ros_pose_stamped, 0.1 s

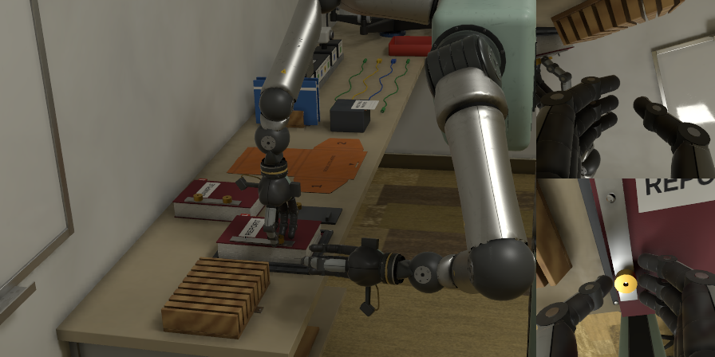R 493 -25 76, 0 1 -100, -9 -100 -1, 27, tips 0 -23 145, 23 22 146, 0 21 147, -23 21 146. L 357 200 138, 98 -18 -7, 19 91 37, 15, tips 0 18 144, 23 -15 146, 0 -15 146, -23 -15 146. Base. Camera -30 1720 956, 27 -89 -38, -96 -27 -6
right_pose: {position: {x: 0.4931, y: -0.0246, z: 0.0758}, orientation: {x: -0.999, y: 0.047, z: 0.001, w: 0.006}}
right_gripper: {position: 0.0268}
right_thumb: {thumb_x: 0.0000, thumb_y: -0.0230, thumb_z: 0.1447}
right_index: {index_x: 0.0230, index_y: 0.0216, index_z: 0.1464}
right_middle: {middle_x: 0.0000, middle_y: 0.0215, middle_z: 0.1465}
right_ring: {ring_x: -0.0230, ring_y: 0.0212, ring_z: 0.1464}
left_pose: {position: {x: 0.3567, y: 0.2003, z: 0.1380}, orientation: {x: 0.202, y: 0.702, z: 0.066, w: 0.680}}
left_gripper: {position: 0.0150}
left_thumb: {thumb_x: 0.0000, thumb_y: 0.0175, thumb_z: 0.1444}
left_index: {index_x: 0.0230, index_y: -0.0150, index_z: 0.1460}
left_middle: {middle_x: 0.0000, middle_y: -0.0152, middle_z: 0.1463}
left_ring: {ring_x: -0.0230, ring_y: -0.0153, ring_z: 0.1463}
base: {forward: 0.0000, left: 0.0000, turn_left: 0.000}

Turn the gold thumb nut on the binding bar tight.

right_pose: {position: {x: 0.4935, y: -0.0245, z: 0.0758}, orientation: {x: -0.980, y: -0.197, z: 0.000, w: 0.007}}
right_gripper: {position: 0.0271}
right_thumb: {thumb_x: 0.0000, thumb_y: -0.0234, thumb_z: 0.1447}
right_index: {index_x: 0.0230, index_y: 0.0217, index_z: 0.1464}
right_middle: {middle_x: 0.0000, middle_y: 0.0215, middle_z: 0.1466}
right_ring: {ring_x: -0.0230, ring_y: 0.0206, ring_z: 0.1466}
left_pose: {position: {x: 0.3566, y: 0.2002, z: 0.1381}, orientation: {x: 0.202, y: 0.702, z: 0.066, w: 0.679}}
left_gripper: {position: 0.0149}
left_thumb: {thumb_x: 0.0000, thumb_y: 0.0176, thumb_z: 0.1442}
left_index: {index_x: 0.0230, index_y: -0.0158, index_z: 0.1461}
left_middle: {middle_x: 0.0000, middle_y: -0.0151, middle_z: 0.1462}
left_ring: {ring_x: -0.0230, ring_y: -0.0155, ring_z: 0.1459}
base: {forward: 0.0001, left: 0.0000, turn_left: 0.000}
